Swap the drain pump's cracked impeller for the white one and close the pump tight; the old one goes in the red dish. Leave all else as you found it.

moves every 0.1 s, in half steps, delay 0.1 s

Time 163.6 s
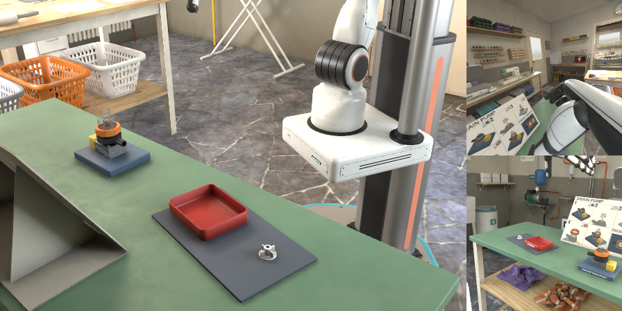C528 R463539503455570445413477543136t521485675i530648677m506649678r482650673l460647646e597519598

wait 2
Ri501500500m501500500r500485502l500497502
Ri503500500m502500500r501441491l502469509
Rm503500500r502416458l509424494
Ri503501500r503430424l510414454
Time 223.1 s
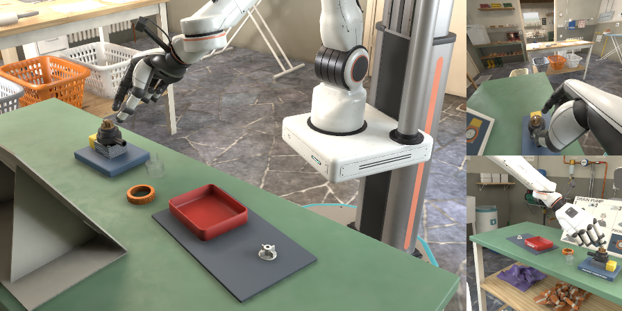C528 R431607516443579479467500594025t521534676i522599678m509562605r486557594l469555585e555515561

R477524506500502502500
R486528498
R491522496
R494514499
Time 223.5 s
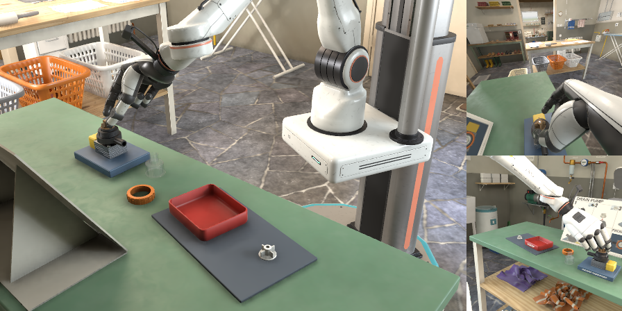C528 R426612517442579480468500595025t521534676i522599678m509562605r486557594l469555585e549518557

hold
hold
R502500502
hold
hold
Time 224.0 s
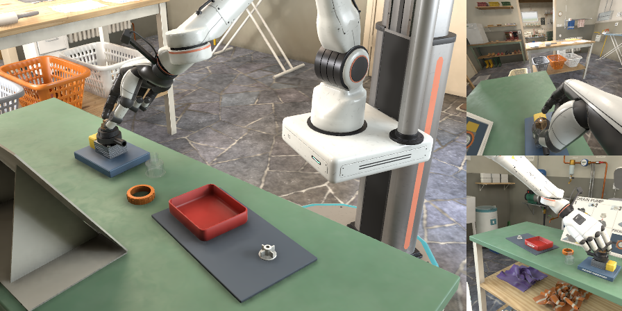C528 R425613517442579480468500595025t521534676i522599678m509562605r486557594l469555585e549518557

hold
R502498500t500504500i499495500
hold
Rt500504500i500495500
R500498500t500504500i500494500
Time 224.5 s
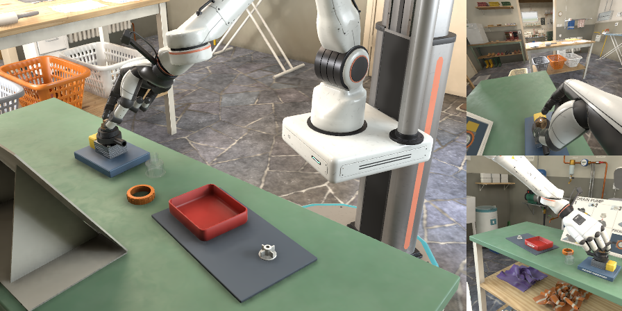C528 R425613517442579480468500595019t521538676i521595678m509562605r486557594l469555585e549518557

Ri500494500
Rt500503500i500494500
Rt500504500i501494500
Rt500504500i501494500
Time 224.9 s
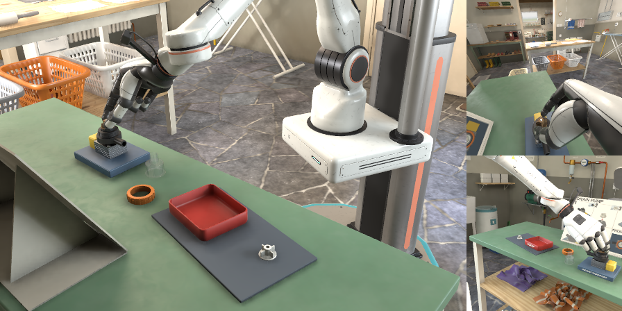C528 R425613517442579480468500595012t521542676i522588678m509562605r486557594l469555585e549518557

Rt500504500i501494500
Rt500504500i500494500
Rt500504500i501494500
Rt500504500i501494500
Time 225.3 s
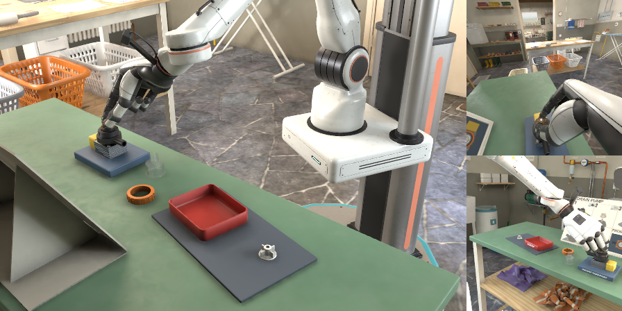C528 R425613517442579480468500595004t522546676i522582679m509562605r486557594l469555585e549518557

Rt500504500i500499499
Rt499500500i500497499
Rt500505498i501491497m500500499r500500499l501500499
Rt501509497i502486496m500500495r500500496l501501496
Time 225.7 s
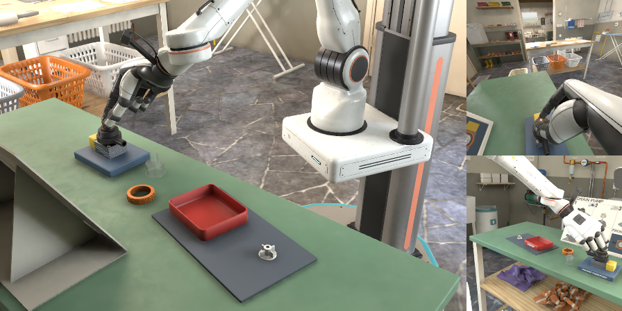C528 R425613517442579480468500595002t521548677i523581679m509562605r486557594l469555585e549518557

Rt501513496i503483494
Rm500500495r500500496l501501496
Rm500500496r500500496l501501496
Rm500500496r500500496
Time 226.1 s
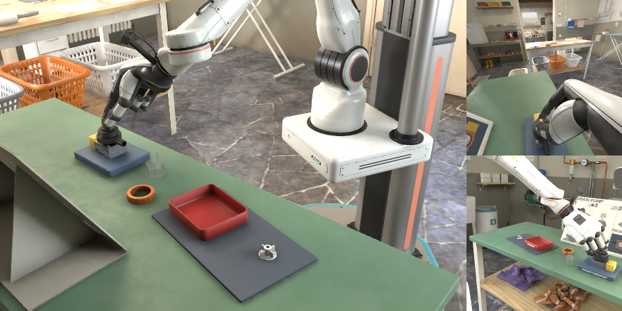C528 R425613517442579480468500595000t521549676i523579678m509562599r486557588l470557579e549518557

Rm500500496r500501496l500501497
Rm500500496r500501496l500501497
Rm500500496r500501496l500501497
Rm500500496r499501496l500501497
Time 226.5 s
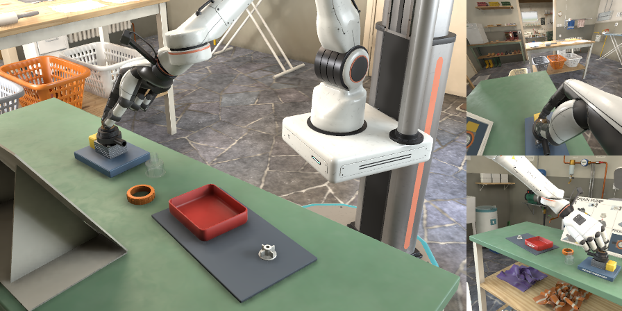C528 R425613517442579480468500595000t521549676i523579678m509562594r486558583l470558575e549518557

Rm500501496l500501497
Ri502485495r499502498
hold
hold
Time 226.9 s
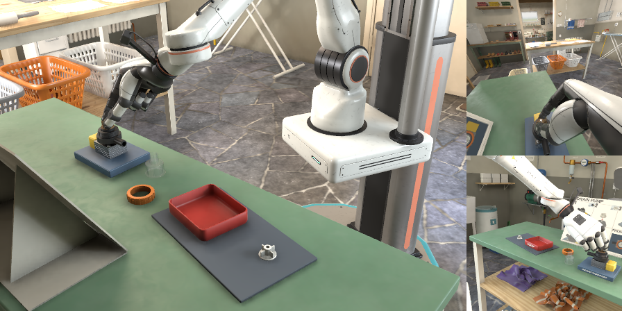C528 R425613517442579480468500595001t521549676i523579679m509563590r486559580l469559573e549518557

Rm500501499r500502499
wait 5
R502490500
R502480500
R502470500
R504464499
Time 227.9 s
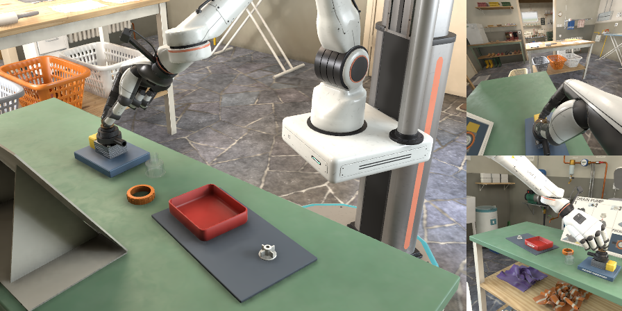C528 R425611517442579480468500595001t521549676i523579679m509564589r486561580l469559572e550517557

R512464490500498500500
R525470476500494498500
R542488457503490496500
R556502439503488494500
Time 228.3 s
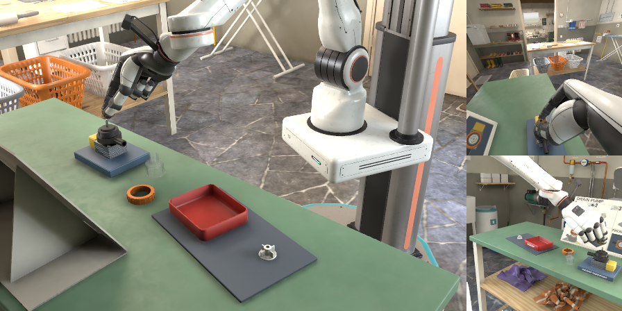C528 R429604513443580479465500594001t521549676i523579679m509564589r486561580l469559572e554516559

R564512428503486494500
R566512427503484494500
R566512427503484492500t503513496
R564510428503484492500
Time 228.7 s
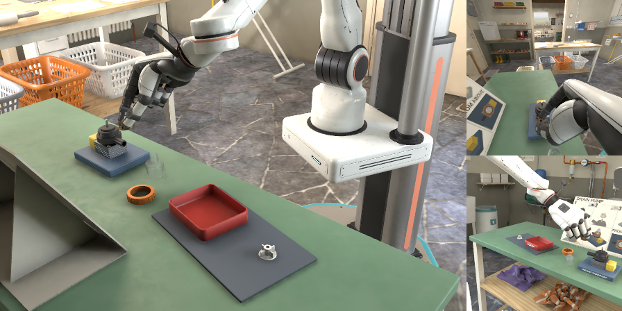C528 R441606499448582476457498590001t521549676i523579679m509564589r486561580l469559572e556516557

R566512427501484492500
R566510428501484492500
R564510428503484494500
R566512427503484494500
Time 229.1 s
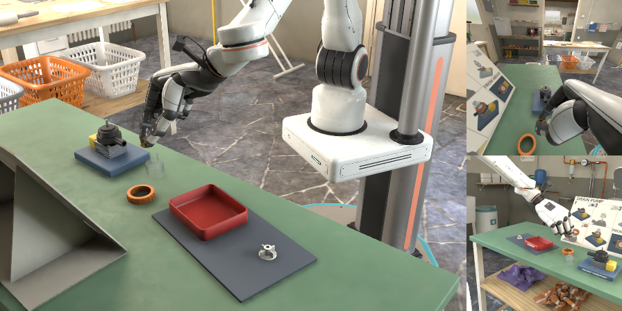C528 R457609481455585473446498584001t522549676i523579679m509564589r486561580l469559572e558517552

R564512428501484492500
R559512433501484492500
R554516439501484492500
R548522446501486494500
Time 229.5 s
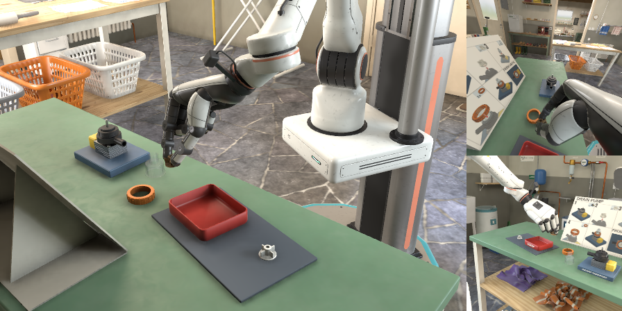C528 R472613465462588471437498577001t522549676i523579679m509564589r486561580l469559572e560518547

R543528453501488494500
R538530460501488494500
R528526468501490496500
R523522476500492498500
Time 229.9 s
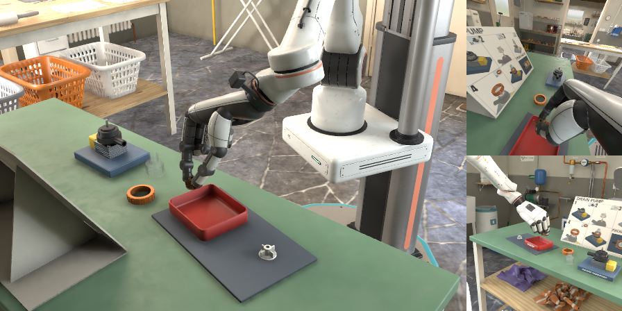C528 R481619455468590470430499572001t522549676i523579679m509564589r486561580l469559572e560520541

R512512488
R504502499
R500498502498500498500
R500498502
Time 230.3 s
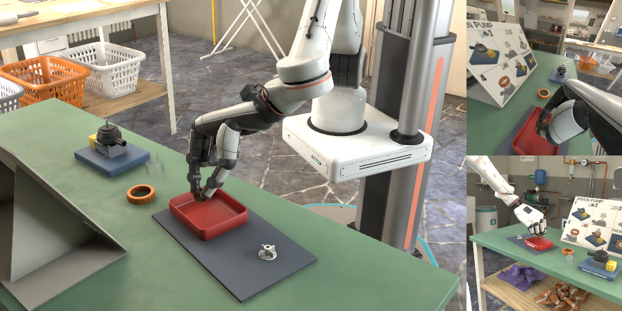C528 R483622452469590469428499570001t522549676i523579679m509564589r486561580l469559572e560521540

hold
R502500502
R504512503t501513496
R508526503
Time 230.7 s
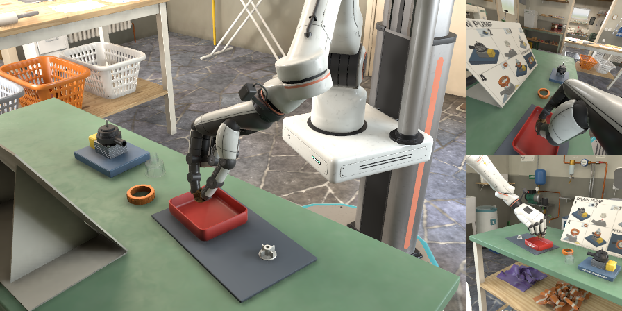C528 R484622452470590469429500570001t522549676i523579679m509564589r486561580l469559572e560521540

R508534501
R508534501
R508530503
R508522503
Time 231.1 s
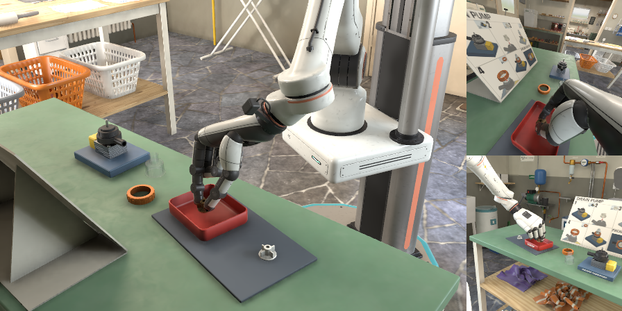C528 R485629452469590469429500570001t522549676i523579679m509564589r486561580l469559572e560522537

R506512501
hold
hold
hold
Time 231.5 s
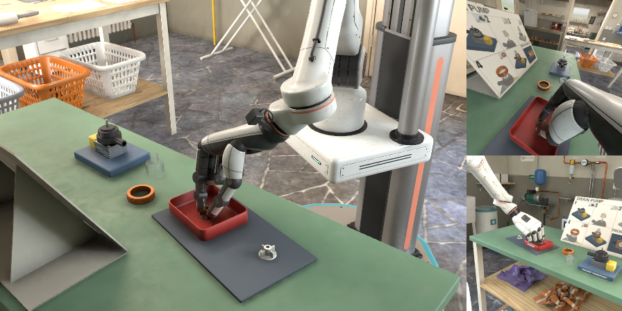C528 R486632452469590469429500570001t522549676i523579679m509564589r486561580l469559572e560523536

Rt500507498i501493498
Rt500501500i500499500
Rt500499500i500501500
R500498502t500498500i500501500
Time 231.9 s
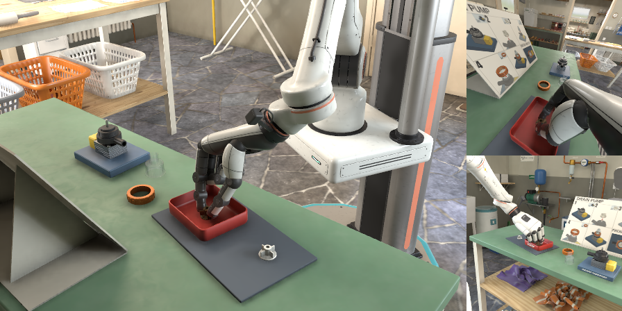C528 R486632452470590469429500570003t521548676i523580679m509564589r486561580l469559572e560523536

Rt500498500i500502500
Rt500498500i499503500
Rt500491500i498512499m500497504r500497504l501498504
Rt500487500i498516499m500499505r500496505l500498505
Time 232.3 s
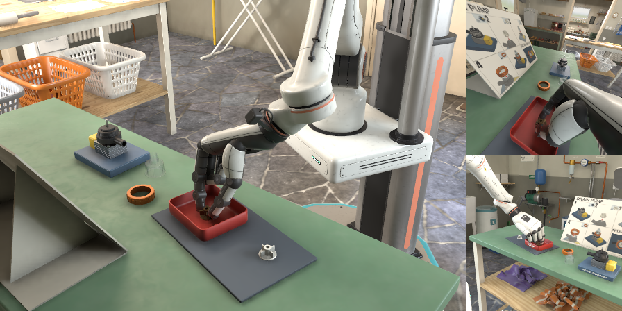C528 R486632452470590469428500570006t521545676i522582679m509564589r486561580l469559572e560523536

Rt500483500i499519499m500498510r500498509l501497505
Ri500513500m500501507r500499505l501499506
Rt500495500m500500504r500500504l501500505
Rm500500503r500500503l500500504
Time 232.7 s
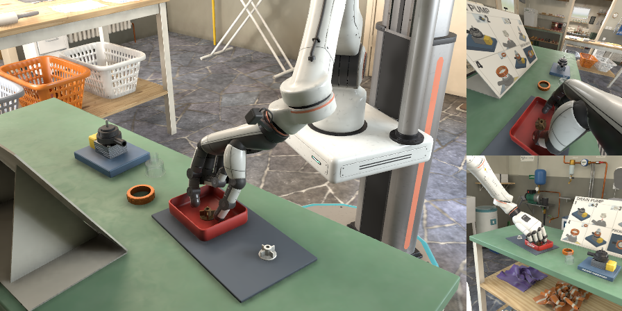C528 R486632452470590469428500570033t521528676i521602678m509562599r486557588l470556580e560523536

Rt500501500m500500503r500500503
Rm499499506r500500503l500500502
Rm499500503r500500503l501500502
Rm500500503
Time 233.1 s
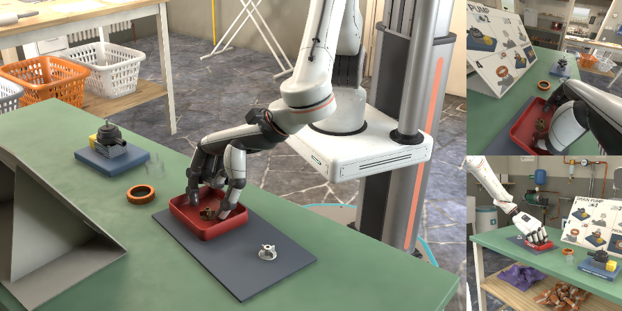C528 R486632452470590469428500570032t521529676i522604678m509562604r486557592l469556583e560523536

R502484502
R502458502m500500501
R514442492498494502500
R533446473495486503500
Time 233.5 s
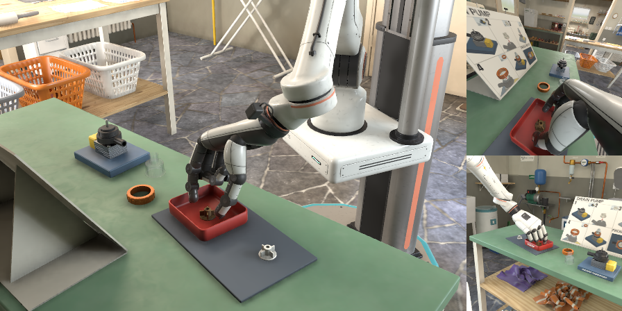C528 R486628452470590469429500570033t521529676i522604678m509562605r486557593l470556584e560522538

R554462457491478506500
R569482445488472508500
R573498444486470508500
R571506444486468508500
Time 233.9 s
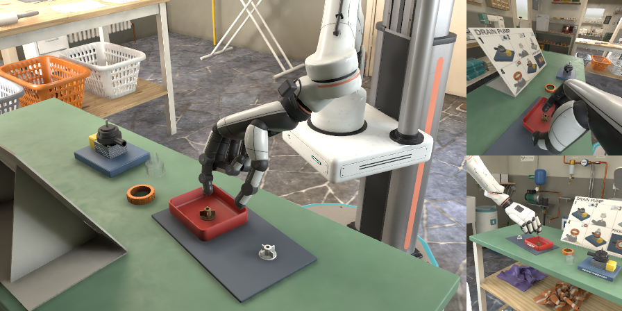C528 R499620441472586458417500556032t521529676i522604678m509562605r486557593l470556584e566519544

R559512452487470506500
R547522462489476504500
R536530472491480503500
R526530480493484503500
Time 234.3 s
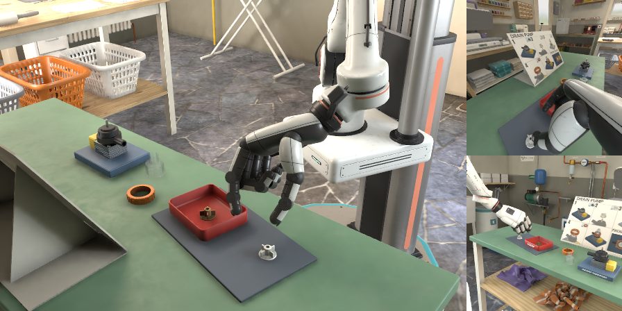C528 R511623430478581446408500538032t521529676i522604678m509562605r486557593l470556584e568519543

R516522489494490501500
hold
R502500500498498500500
R500498502
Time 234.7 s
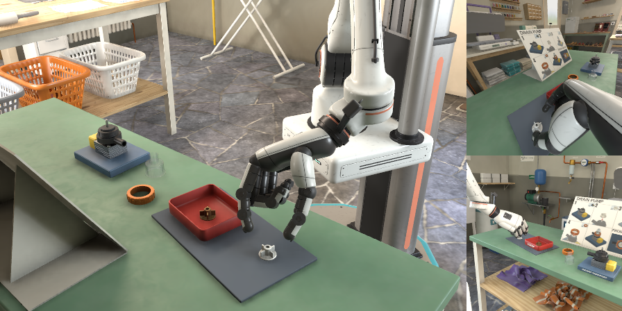C528 R515627427480579442406500533032t521529676i522604678m509562605r486557593l470556584e569519542

hold
hold
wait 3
R498498502
hold
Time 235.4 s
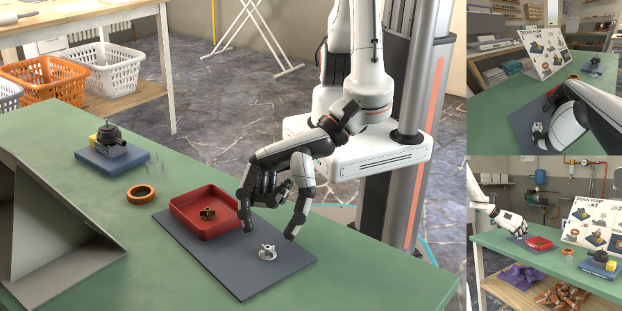C528 R514627427480579442405500532032t521529676i522604678m509562605r486557593l470556584e569519542

hold
hold
R499512496500496500500t500505500i500495500
R498526487500492500500
R497530485500492500500i500495500
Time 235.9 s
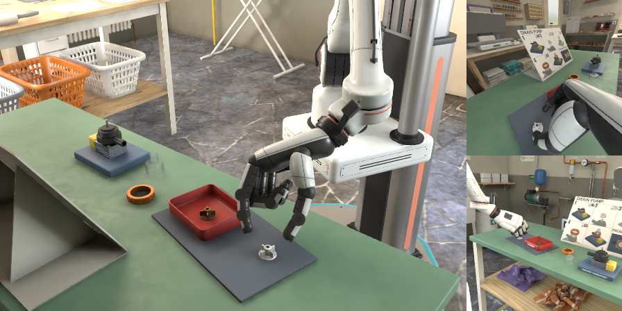C528 R514629426482579442405500530029t521531676i522602678m509562605r486557593l470556584e568520540

R496522487500494500500t500504500i500495500
R499512494i499495500
Rt500503500i499495500
Rt500504500i500495500
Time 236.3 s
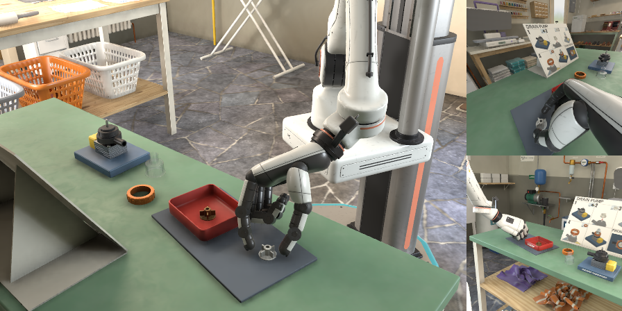C528 R514633424484579441404500527022t521535676i522597678m509562605r486557593l470556584e567521537

Ri500494500
R500498502t500504500i500494500
Rt500504500i500494500
Rt500504500i501494500
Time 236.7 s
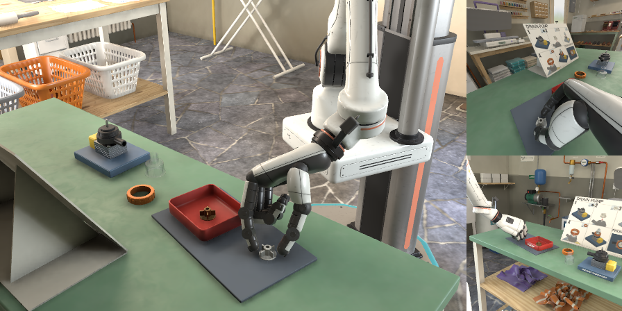C528 R514633424484579441404500527014t522540676i522590678m509562605r486557593l470556584e567521537

Rt500504500i501494500
Rt500504500i501494500
Rt499504500i500494500
Rt499504500i500494500
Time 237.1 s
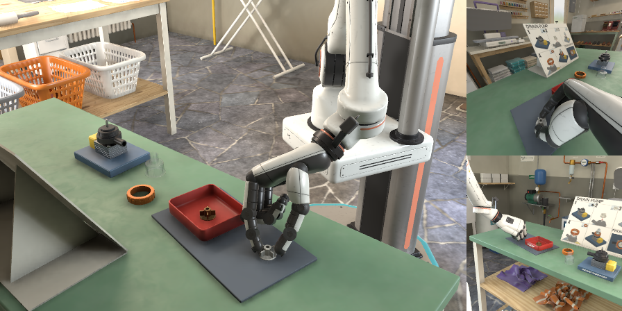C528 R514633424484579441404500527007t522544677i523583679m509562605r486557593l470556584e567521537

Rt500504500i501494500
Rt500501500i500497499
Rt501505498i501493497m500500499r500500499l500500499
Rt501511497i502489496m500500495r500500496l500500496
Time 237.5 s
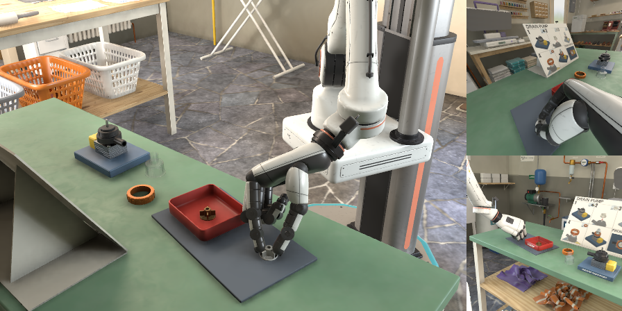C528 R514633424484579441404500527002t521547677i523579679m509562605r486557593l470556584e567521537

Rt501515496i502486495l501500496
Rm500500495r500500496l501501496
Ri502486495m500500496r500500496l501501496
Rm500500496r500500496
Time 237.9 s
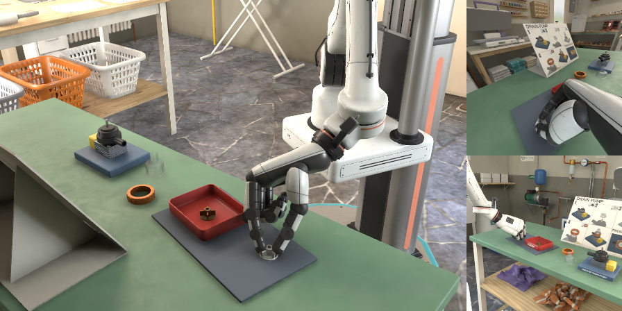C528 R514633424484579441404500527001t521548676i523578678m509562600r486557589l470556580e567521537

Rt502514496m500500496r500501496l500501497
R500494502m500500496r500501496l500501497
R499472504m500500496r500501496l500501497
R497444506500504500500m500500496r499501496l500501497
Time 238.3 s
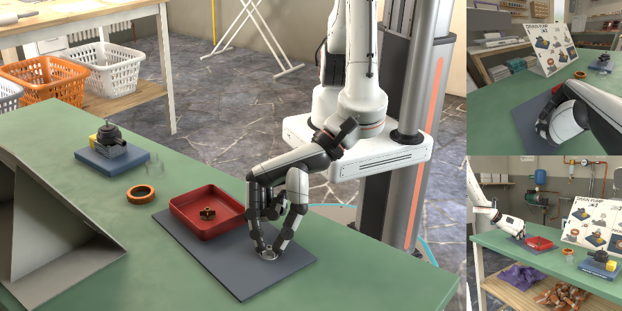C528 R514633424484579441404500527001t521548676i523577678m509562595r486558584l470558576e568521539

R489420514500510500500m500501496
R482412523500518500500
R464424540500522500500m500501497r500502499l500501499
R449442556500524500500
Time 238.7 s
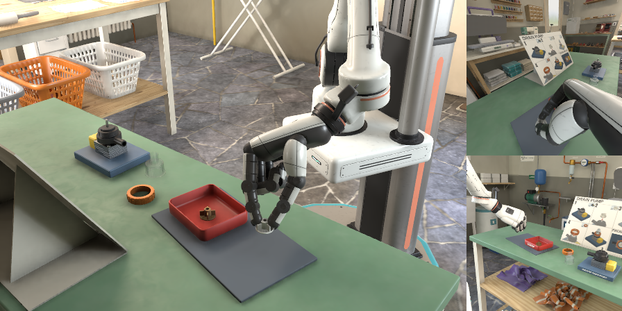C528 R511616427478579443407500536001t521548676i523577678m509563590r486559581l469559573e568517547

R437466570500522500500
R432484575500522500500
R431492577500522500500
R429492577502522502500
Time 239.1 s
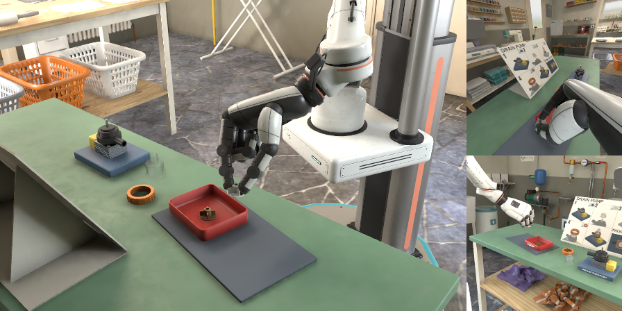C528 R496610442470579447414501551001t521548676i523577678m509564589r486560580l469560573e567515555

R431492577502522502500
R432492575500522502500
R431492577500522500500
R432492575502522500500
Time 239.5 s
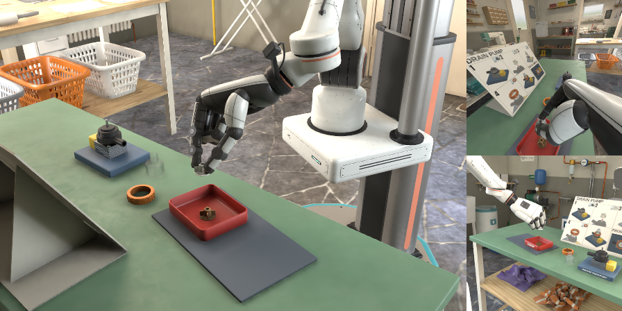C528 R481608459462579452422501563001t521548676i523577678m509564589r486560580l469560573e566514560

R432492575502522502500
R432494575502522502500
R429492579502524502500
R429492577500524500500
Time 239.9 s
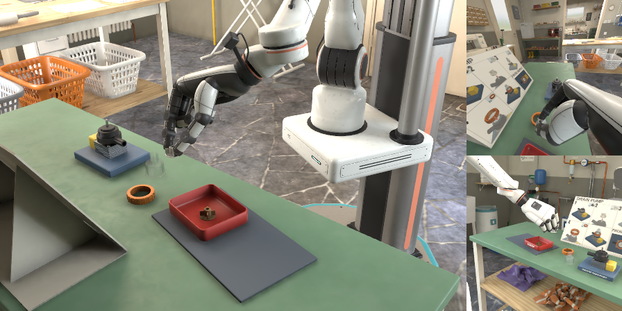C528 R465607475455579458433501574001t521548676i523577678m509564589r486560580l469560573e564514562

R432492575500522500500
R431492577502522502500
R431492577502522502500
R430492575502522502500
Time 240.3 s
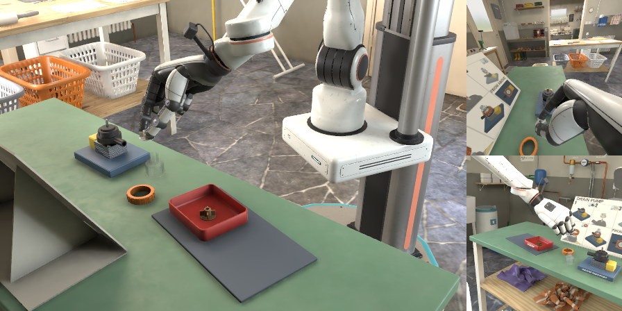C528 R450605491449579466445501584001t521548676i523577678m509564589r486560580l469560573e561514562

R432494571502522502500
R437494568502520502500
R442496563502518502500
R450496554500516502500
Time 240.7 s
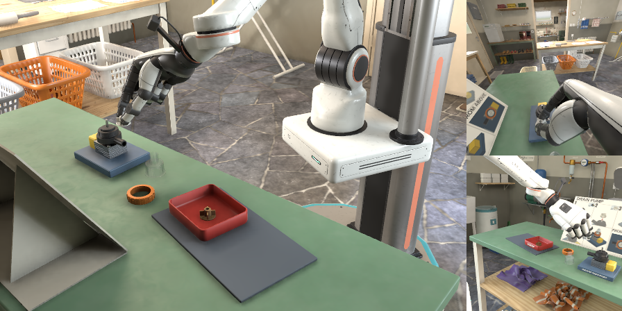C528 R435604507445579474458501591001t521548676i523577678m509564589r486560580l469560573e556515561

R457498549500516502500
R462502544502514500500
R475512528502508500500
R490520512
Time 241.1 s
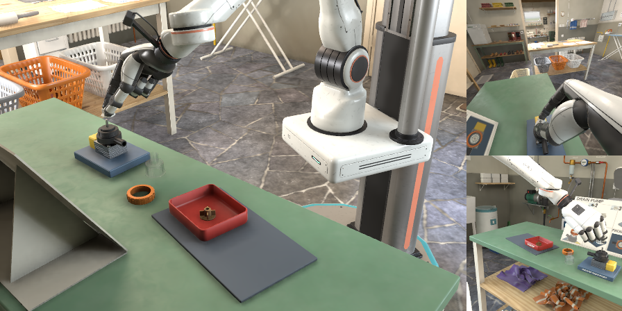C528 R425605517443579479467500594001t521548676i523577678m509564589r486560580l469560573e551517559

R499512504500502502500
hold
hold
hold
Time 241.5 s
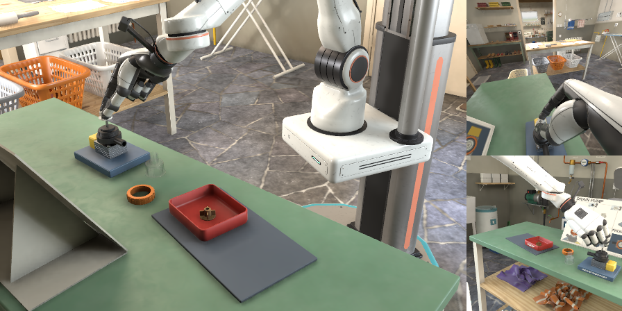C528 R425607518442579480468501595001t521548676i523577678m509564589r486560580l469560573e551517559

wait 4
R502498500
hold
hold
hold
R502500502
R502502502
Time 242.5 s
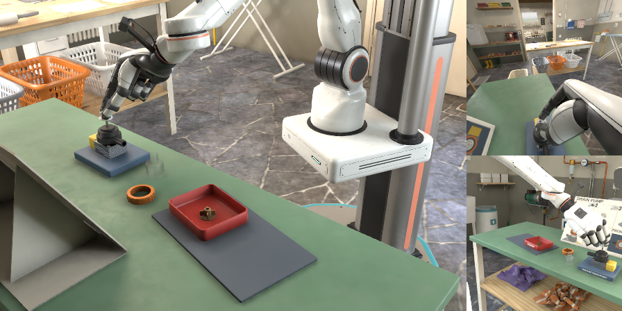C528 R425607517442579480468500595001t521548676i523577678m509564589r486560580l469560573e551517558

R502504502
R502506502
R502508502
R502508502
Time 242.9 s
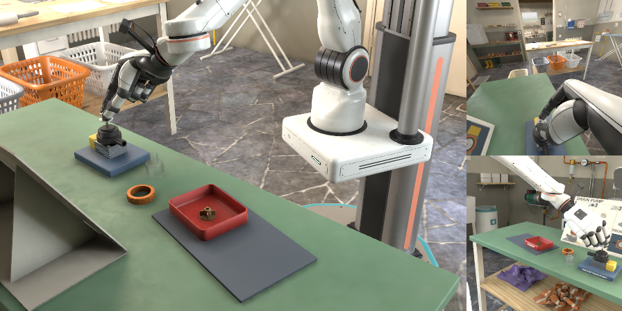C528 R425608517442579480468500595001t521548676i523577678m509564589r486560580l469560573e550517558

R502508502t503515496i502487496r499501499
R502508502
R502508502
R500506502
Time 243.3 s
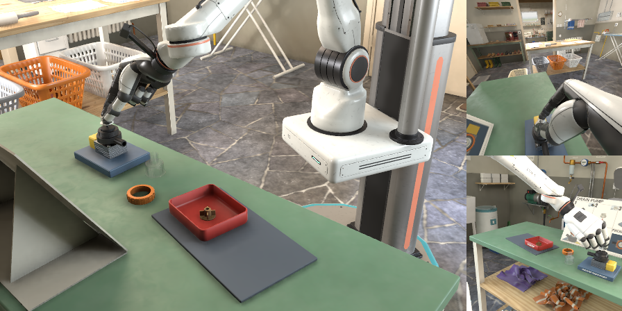C528 R425611518442579480468500595001t522548676i523578679m509564589r485561579l469560572e550517558

R500506502
R500508502
R502510502
R502510502
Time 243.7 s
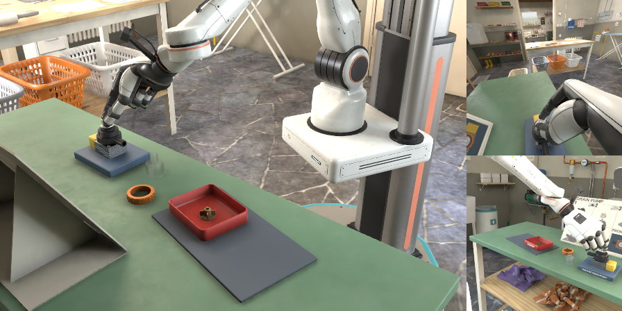C528 R425613517442579480468500595001t522548677i523578679m509564589r485561579l469560572e549518557

R500506502
R500506502
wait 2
R500502502t500507498i501493498
R500500502t499500500i500499500
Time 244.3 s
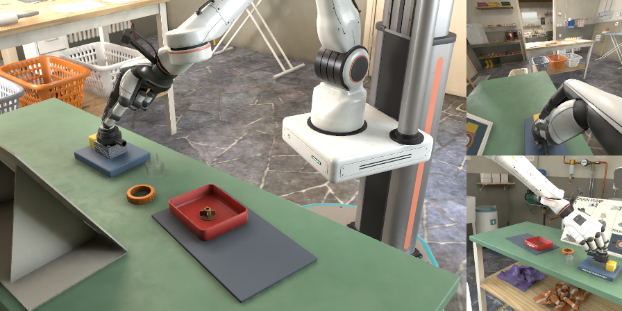C528 R425613517442579480468500595001t522548677i523578679m509564589r485561579l469560572e549518557

R500500502t500499500i500501500
Rt501499500i500502500
Rt501498500i500502500
R502494500t500498500i499503500
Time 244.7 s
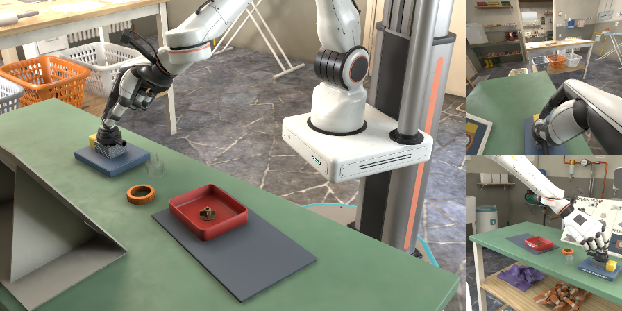C528 R425613518442579480468500595005t522545677i523580679m509564589r485561579l469560572e549518557

R506474499t499492499i498512499m500499506r500498505l501497503
R515456495t499488499i498516499l500498504
R544464481500496502500t499484500i499519500m500499511r501496506l501497508
R571488466499494504500t500489500i500513500m500499508r500499507l501499505
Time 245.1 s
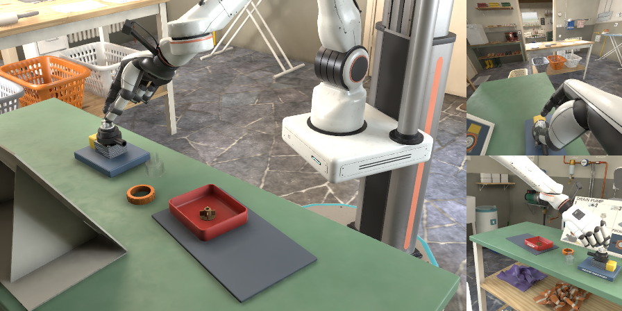C528 R427607516442579480468500595020t522536676i521592678m509563594r485559584l469557576e551517558

R580506462499494504500t500496500m500501506r500499506
R571518466497494504500t500502500m500500503r500500506l501500502
R558526474498496502500m500500503r500500503l500500502
R549530478500496502500r500500503l500500502
